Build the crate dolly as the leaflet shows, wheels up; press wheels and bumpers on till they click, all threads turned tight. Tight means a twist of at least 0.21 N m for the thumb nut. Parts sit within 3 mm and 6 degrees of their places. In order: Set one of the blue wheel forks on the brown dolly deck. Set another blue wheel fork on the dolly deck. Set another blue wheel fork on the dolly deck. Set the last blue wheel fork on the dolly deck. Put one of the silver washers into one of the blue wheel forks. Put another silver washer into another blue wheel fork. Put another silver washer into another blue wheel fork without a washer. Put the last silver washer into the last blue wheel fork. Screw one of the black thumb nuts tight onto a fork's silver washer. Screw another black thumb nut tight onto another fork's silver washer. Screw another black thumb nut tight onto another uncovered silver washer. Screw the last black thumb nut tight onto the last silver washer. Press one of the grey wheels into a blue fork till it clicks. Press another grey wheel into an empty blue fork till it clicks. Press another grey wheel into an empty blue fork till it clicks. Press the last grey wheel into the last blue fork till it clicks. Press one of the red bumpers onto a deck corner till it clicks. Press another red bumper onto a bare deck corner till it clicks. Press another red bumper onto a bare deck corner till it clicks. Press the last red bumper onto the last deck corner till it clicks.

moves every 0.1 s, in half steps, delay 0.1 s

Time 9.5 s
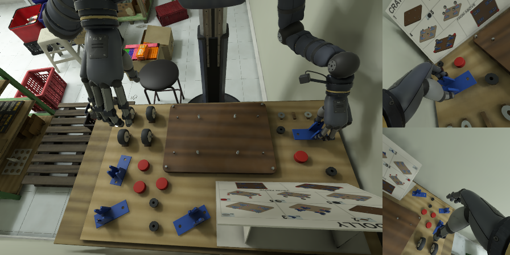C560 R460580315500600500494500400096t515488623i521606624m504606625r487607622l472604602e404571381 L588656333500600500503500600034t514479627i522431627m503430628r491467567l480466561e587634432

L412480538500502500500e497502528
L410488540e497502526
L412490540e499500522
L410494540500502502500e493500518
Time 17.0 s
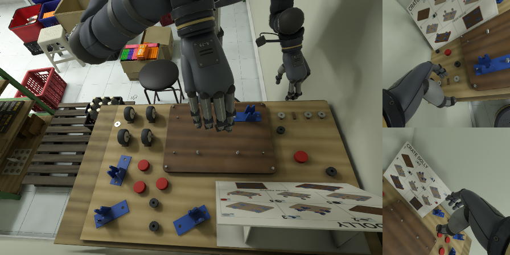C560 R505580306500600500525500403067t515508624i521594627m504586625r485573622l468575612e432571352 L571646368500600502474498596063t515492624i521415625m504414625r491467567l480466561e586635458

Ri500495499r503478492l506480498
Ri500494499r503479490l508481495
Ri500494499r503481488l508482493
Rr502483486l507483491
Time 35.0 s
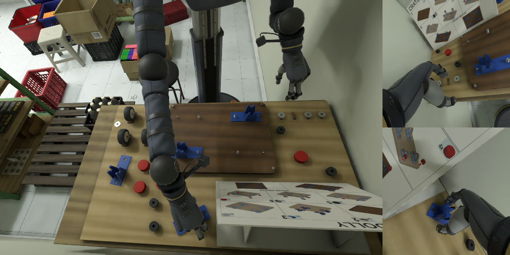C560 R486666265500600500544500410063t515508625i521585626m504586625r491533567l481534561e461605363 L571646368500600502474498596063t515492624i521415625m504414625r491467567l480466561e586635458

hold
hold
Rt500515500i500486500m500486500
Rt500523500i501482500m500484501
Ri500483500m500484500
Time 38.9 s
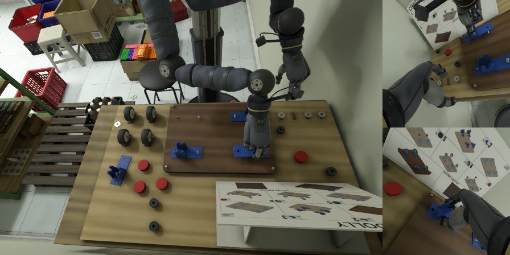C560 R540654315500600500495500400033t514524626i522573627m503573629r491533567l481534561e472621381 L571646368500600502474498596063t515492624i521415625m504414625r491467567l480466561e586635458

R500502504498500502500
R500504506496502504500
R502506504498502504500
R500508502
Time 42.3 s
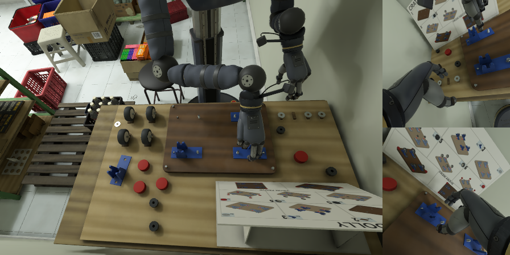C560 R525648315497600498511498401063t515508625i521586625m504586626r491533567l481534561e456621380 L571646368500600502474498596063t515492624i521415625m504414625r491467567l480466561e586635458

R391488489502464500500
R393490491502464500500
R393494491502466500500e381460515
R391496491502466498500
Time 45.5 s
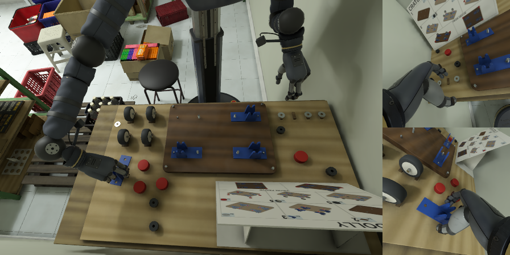C560 R415665304500600500598500478063t515508625i521586625m504586626r491533567l481534561e411594377 L571646368500600502474498596063t515492624i521415625m504414625r491467567l480466561e586635458

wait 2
Rt500507500i500493500m500494500
Rt500522500i501484501m500484501
Ri501484501m500484501
Ri500485500m500485499
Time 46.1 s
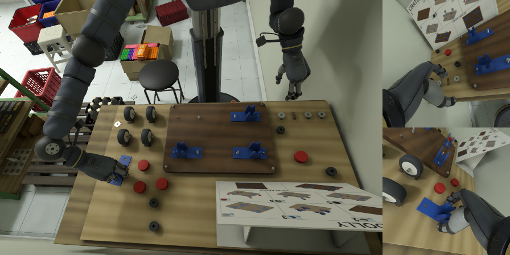C560 R415665304500600500598500478036t515522625i522574626m504574627r491533567l481534561e411594377 L571646368500600502474498596063t515492624i521415625m504414625r491467567l480466561e586635458

Rt501513498i499484498m500485497
Rt501521496i499482497m500482496
Rt502530492
Rt502536490
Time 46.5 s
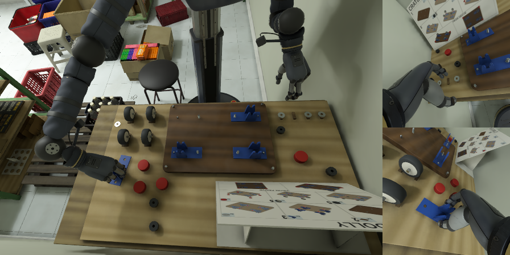C560 R415665304500600500598500478034t515519626i521569627m504568628r491533567l481534561e411594377 L571646368500600502474498596063t515492624i521415625m504414625r491467567l480466561e586635458

R498502500t502540488
Rt502544486m501486495
hold
hold
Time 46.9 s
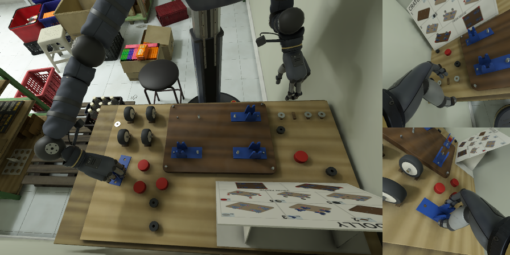C560 R414665304500600500598500478034t515523626i521571628m504571628r491533567l481534561e411594377 L571646368500600502474498596063t515492624i521415625m504414625r491467567l480466561e586635458

R502474500
R504442500
R508420508500506500500
R519420519500514500500
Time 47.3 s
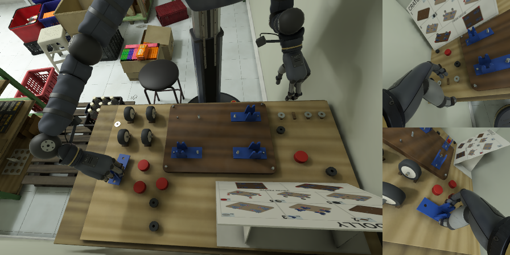C560 R415655304500600500597500477034t514524626i521573628m504573629r491533567l481534561e404592382 L571646368500600503474498596063t515492624i521415625m504414625r491467567l480466561e586635458

R535440533500524500500e437470569
R550466544500532500500
R558482550500536500500
R558488550500536498500
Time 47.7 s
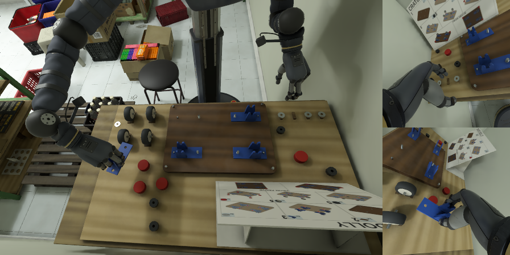C560 R423646312499600500591501459034t514524626i521573628m504573629r491533567l481534561e391584397 L571646368500600502474498596063t515492624i521415625m504414625r491467567l480466561e586635458

R558492550500536498500
R558494548500538498500
R558494548500536498500
R558496548500536500500
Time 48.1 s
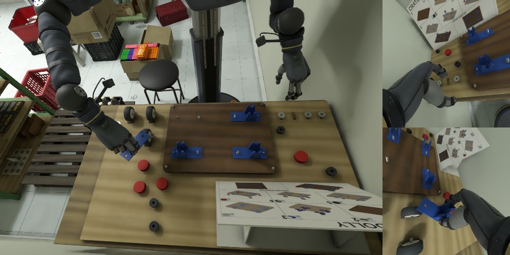C560 R436644322499600500576501435034t514524626i521573628m504573629r491533567l481534561e384569404 L571646368500600502474498596063t515492624i521415625m504414625r491467567l480466561e586635458

R556500548500534498500
R556500546500534496500e498488504
R554502548502534498500e499524516
R554502548502536500500e503558524
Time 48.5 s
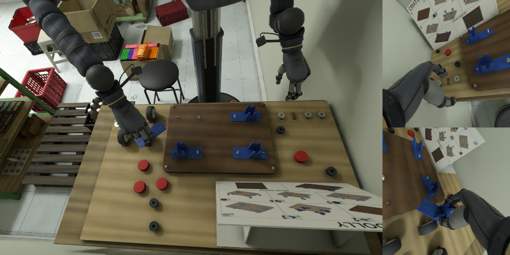C560 R448644333499600500557501418034t514524626i521573628m504573629r491533567l481534561e383565406 L571646368500600502474498596063t515492624i521415625m504414625r491467567l480466561e586635458

R554502548500538500500e511588532
R556504546498540500500e524610535
R556508548498538500500
R556510548500536500500
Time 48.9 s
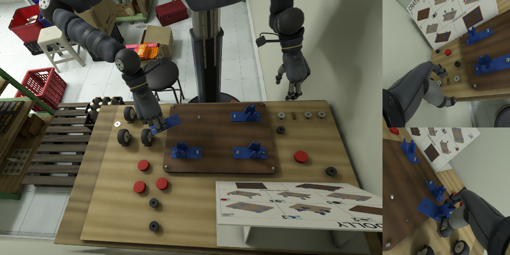C560 R460645344500600500531500405034t514524626i521573628m504573629r491533567l481534561e388587413 L571646368500600502474498596063t515492624i521415625m504414625r491467567l480466561e586635458

R556514548500536500500
R556518548500538502500
R550528544500534502500
R542536536500526500500
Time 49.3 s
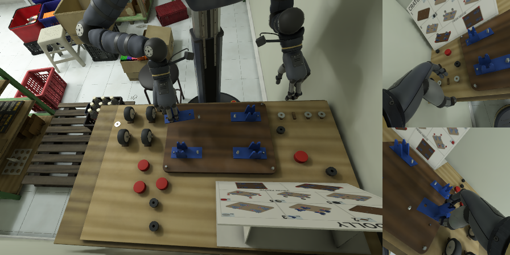C560 R474650356500600500501500400034t514524626i521573628m504573629r491533567l481534561e403611420 L571646368500600502474498596063t515492624i521415625m504414625r491467567l480466561e586635458

R527530523500516500500
hold
hold
hold
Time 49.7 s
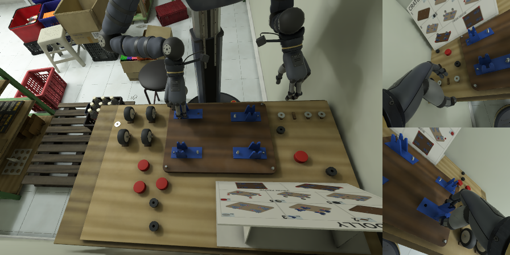C560 R477654359500600500493500400034t514524626i521573628m504573629r491533567l481534561e408616423 L571646368500600502474498596063t515492624i521415625m504414625r491467567l480466561e586635458

hold
hold
R502502502498500502500
R502506502
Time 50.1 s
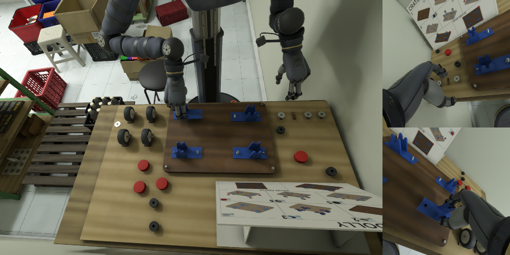C560 R477654358499600499494499400034t514524626i521573628m504573629r491533567l481534561e408617423 L571646368500600502474498596063t515492624i521415625m504414625r491467567l480466561e586635458

R502508502
R500510500
R500512500
R500512500
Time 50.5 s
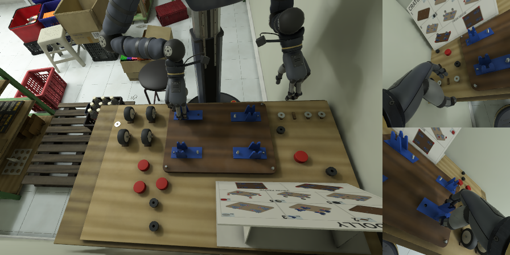C560 R477656359499600499494499400034t514524626i521573628m504573629r491533567l481534561e409617423 L571646368500600502474498596063t515492624i521415625m504414625r491467567l480466561e586635458

R500510502
R500510502
R500510500
R500510500
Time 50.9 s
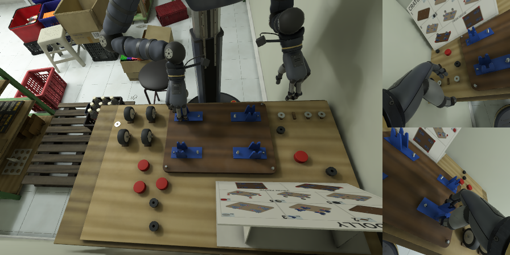C560 R477659359499600499494499400034t514524626i521573628m504573629r491533567l481534561e409617424 L571646368500600502474498596063t515492624i521415625m504414625r491467567l480466561e586635458

R500512500
R500512500
R500508500498500500500
Re496496496
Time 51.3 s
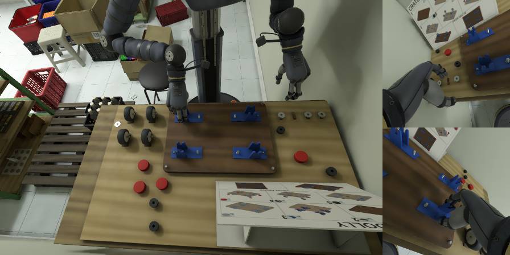C560 R477660359499600498494498400034t514524626i521573628m504573629r491533567l481534561e409617425 L571646368500600502474498596063t515492624i521415625m504414625r491467567l480466561e586635458

hold
hold
Rt501489499i500509500m500507500
Rt503472498i500518500m500518500
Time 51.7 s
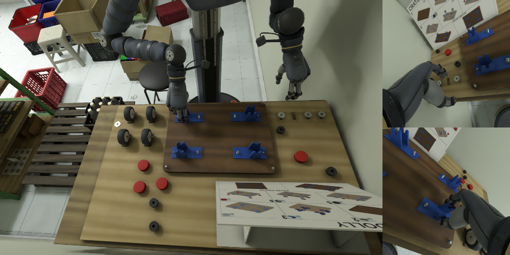C560 R477660359499600498494498400035t514524626i521574628m504574629r491533567l481534561e409617424 L571646368500600502474498596063t515492624i521415625m504414625r491467567l480466561e586635458

Rt506470497i500523499m500519500
Rt503481497i500511498m500513498
Rt499498499m500500498
Rt497508500m500495497
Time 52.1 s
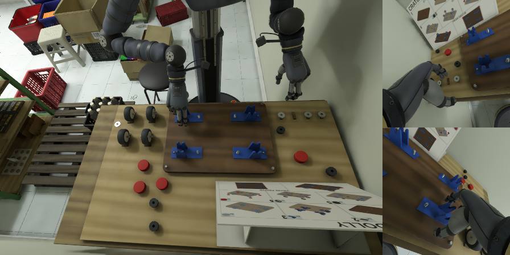C560 R477661359499600498494498400077t517499624i521592626m504590627r491533567l481534561e409617424 L571646368500600502474498596063t515492624i521415625m504414625r491467567l480466561e586635458

Rt497509501i500494499m500495498
Rt499507500m500497499
hold
Rt500502500
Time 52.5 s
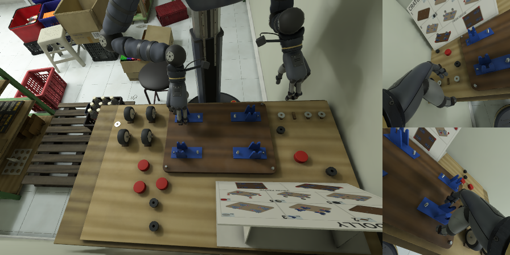C560 R477661359499600498494498400063t515507624i521586626m504586626r491533567l481534561e409617424 L571646368500600502474498596063t515492624i521415625m504414625r491467567l480466561e586635458

hold
hold
R500468500
R500436500
R500426500
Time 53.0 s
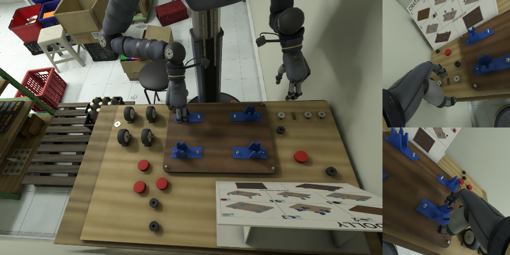C560 R477654359499600498494498400063t515507624i521586626m504586626r491533567l481534561e408616423 L571646368500600502474498596063t515492624i521415625m504414625r491467567l480466561e586635458

R500432500
R500458500
hold
hold
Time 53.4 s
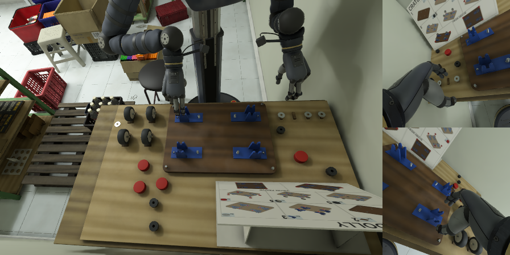C560 R477645359499600498494498400063t515507624i521586626m504586626r491533567l481534561e409617420 L571646368500600502474498596063t515492624i521415625m504414625r491467567l480466561e586635458

hold
Ri500501500m500499499
Rt500496501i498506501m500488496
Rt500489501i496513500m501470481r499502500l500501500
Rt500484499i495516498m502464464r499503499l499502499
Rt500485498i496512497m502474461r499506499l499502500
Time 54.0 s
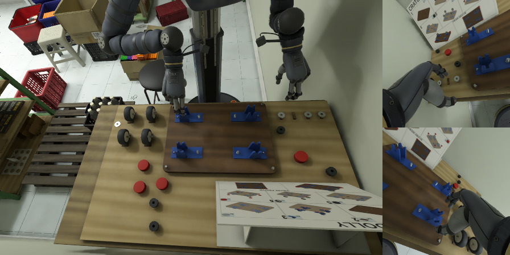C560 R477645359499600498494498400065t515497625i518599626m505555605r491535567l480535560e409617420 L571646368500600502474498596063t515492624i521415625m504414625r491467567l480466561e586635458

Rm501488473
Rr500503499l500502500
Rm500499493r500501500l500502500
Rr500501500
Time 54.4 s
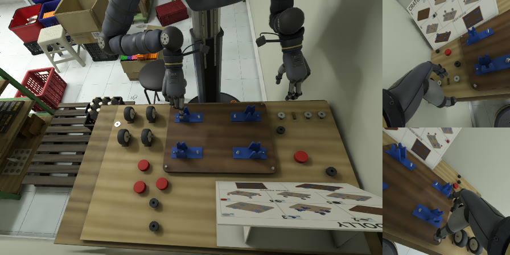C560 R477645359499600498494498400071t515488623i515605623m506543577r490540566l479538560e409617420 L571646368500600502474498596063t515492624i521415625m504414625r491467567l480466561e586635458

Rl500501500
Rl500501499
Rt500507502i499487502
Rt500512502i499481497
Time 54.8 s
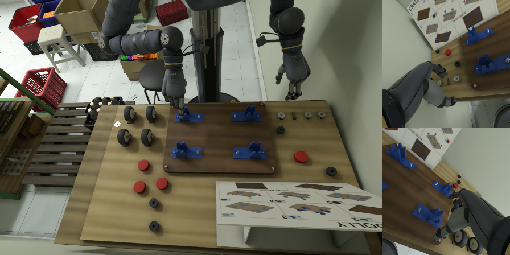C560 R477645359499600498494498400069t515489623i515602624m506543575r490540566l479539560e409617420 L571646368500600502474498596063t515492624i521415625m504414625r491467567l480466561e586635458

Ri500484494
Rt500510499i501487484
Rt500509494i502489486
Rt500510490i501490491
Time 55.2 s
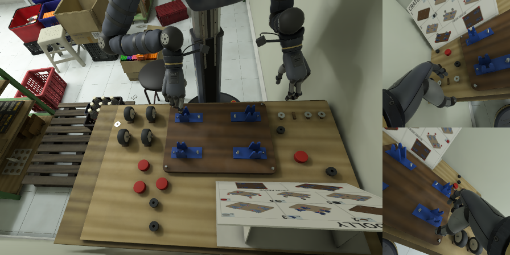C560 R477645359499600498494498400039t515506622i516577609m506543575r490540566l479539559e409617420 L571646368500600502474498596063t515492624i521415625m504414625r491467567l480466561e586635458

Rt501512483i501497497
Rt501511487i500497500
Rt500506497i500497500
Rt500509503i502488496m500500498r500500498l500500499
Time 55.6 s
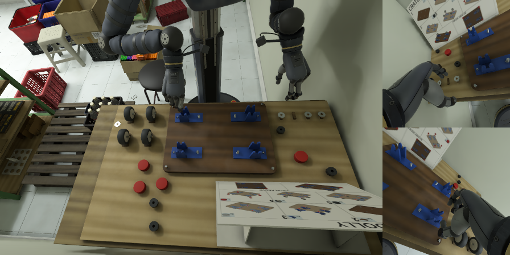C560 R477645359499600498494498400026t516518608i516573608m506543575r490540566l479539559e409617420 L571646368500600502474498596063t515492624i521415625m504414625r491467567l480466561e586635458

Rt500502498i500501500m500500499r500500501l501500500
Rt500498496i499504501r500500501
Rt500496496i499506502m500500501l500500501
Rt500501498i500501500
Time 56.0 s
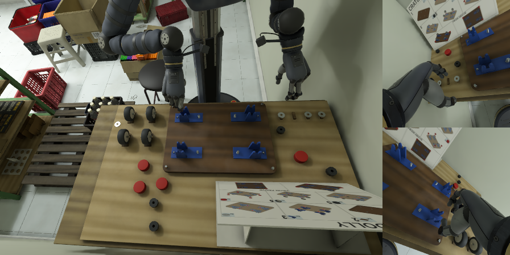C560 R477645359499600498494498400025t516518607i517573608m506543574r490540566l479539560e409617420 L571646368500600502474498596063t515492624i521415625m504414625r491467567l480466561e586635458

Rt501512497i502489496m500500498r500500498l500500498
Rt500501500i499500500m501500500r499500500l501500500
Rt500498501i499503501m500500501
Ri499506502r500500501l500500501
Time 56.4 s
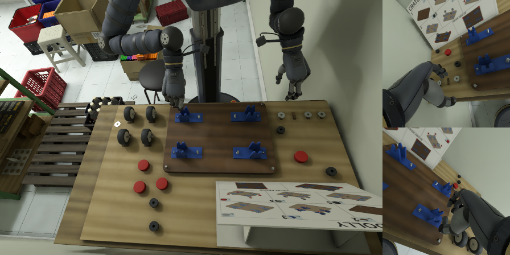C560 R477645359499600498494498400021t516522606i517572607m506543574r490540566l479539560e409617420 L571646368500600502474498596063t515492624i521415625m504414625r491467567l480466561e586635458

hold
hold
R498500498
R494502492502500500500e502502502
R487504487e506504510
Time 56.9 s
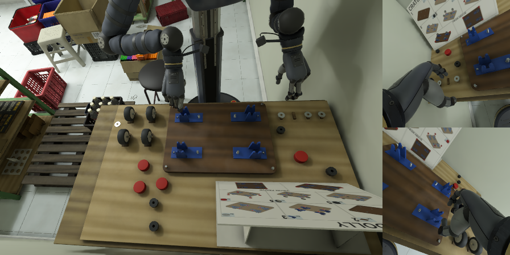C560 R477645358499600499494499400023t516521607i517573608m506543575r490540566l479539560e409617420 L571646368500600502474498596063t515492624i521415625m504414625r491467567l480466561e586635458

R483506483504498500500e507508520
R475510479e509508526
R465512475504498500500e511510532
R453512472504500500500e514512537
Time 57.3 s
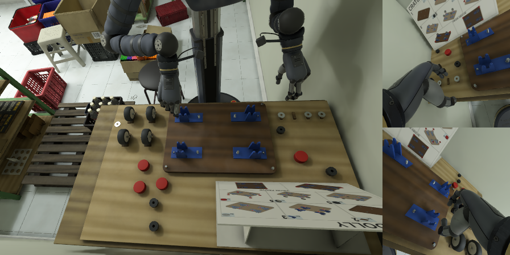C560 R470647353499600503495502400023t516521607i517573608m506543575r490540566l479539560e411619425 L571646368500600502474498596063t515492624i521415625m504414625r491467567l480466561e586635458

R443514472e514510543
R431518477502502500500e516508547
R417518482e516506551
R405518488502504502500e516504553
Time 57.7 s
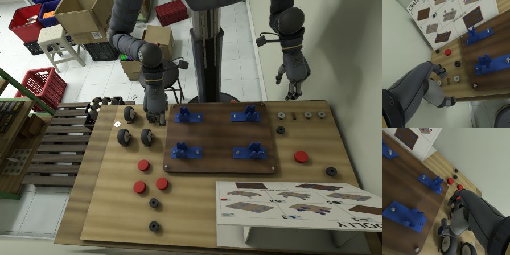C560 R453651348500600504494504400023t516521607i517573608m506543575r490540566l479539560e414620436 L571646368500600502474498596063t515492624i521415625m504414625r491467567l480466561e586635458

R396518496500506502500e518502555
R388518505498508504500e518500555
R385516515498508506500e516498553
R385512523498508506500e516496549
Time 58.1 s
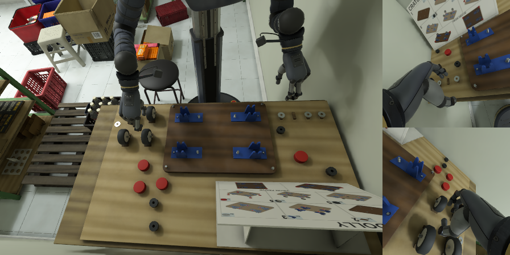C560 R432654349498600504489504401023t516521607i517573608m506543575r490540566l479539560e417620448 L571646368500600502474498596063t515492624i521415625m504414625r491467567l480466561e586635458

R391508529498510506500e516494547
R401504532496510508500e514492541
R413502534496508508500e512492538
R429502531498506508500e511494528
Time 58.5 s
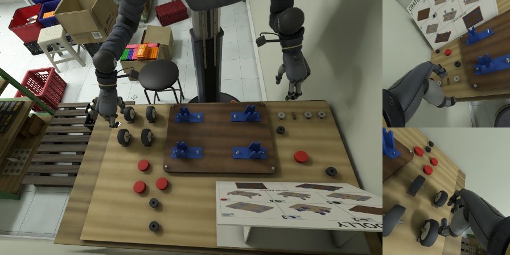C560 R407656356493600502481501402023t516521607i517573608m506543575r490540566l479539560e420619457 L571646368500600502474498596063t515492624i521415625m504414625r491467567l480466561e586635458

R449500524500504506500e509496520
R471498515500504504500
R486498507
hold
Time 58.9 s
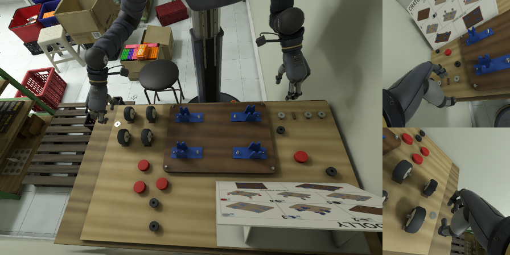C560 R401655359490599502479500402023t516521607i517573608m506543575r490540566l479539560e421618460 L571646368500600502474498596063t515492624i521415625m504414625r491467567l480466561e586635458

hold
hold
hold
R502540500
R504572500
